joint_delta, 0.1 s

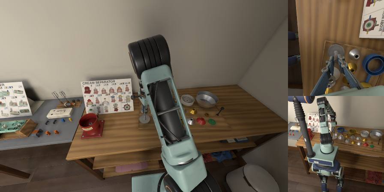R joints -23 39 -20 104 19 41 63, 516 66 129, -1 0 -100, 94 34 -1, 15. Torso joints 418. Base. Camera 3 126 761, 74 -8 -67, -11 -99 0

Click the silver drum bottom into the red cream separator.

R449468485486483546555485 B500500500
